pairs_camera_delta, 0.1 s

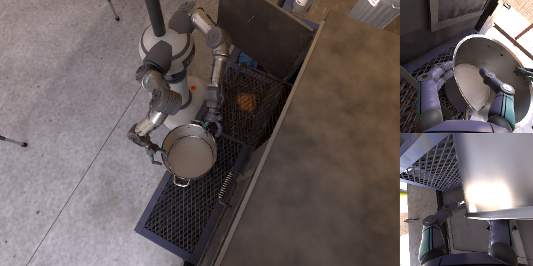R -160 122 988, 55 71 44, 77 -64 7, 21, tips 0 -17 95, 8 16 97, -8 14 97. L 52 6 966, -5 97 22, -95 3 -32, 36, tips 0 24 96, 8 -23 97, -8 -23 97. Camera 1158, -1 -27 -96

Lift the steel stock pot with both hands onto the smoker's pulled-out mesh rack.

R: position x=+5 y=+13 z=-4 rotation rx=+2.0 ry=-1.7 rz=-0.5 grip=+11 thumb thumb_x=+0 thumb_y=-4 thumb_z=+0 index index_x=+0 index_y=+7 index_z=-1 middle middle_x=+0 middle_y=+6 middle_z=+0 | L: position x=-3 y=-2 z=+1 rotation rx=+0.5 ry=+0.2 rz=-1.1 grip=-1 thumb thumb_x=+0 thumb_y=+0 thumb_z=+0 index index_x=+0 index_y=+0 index_z=+0 middle middle_x=+0 middle_y=+0 middle_z=+0
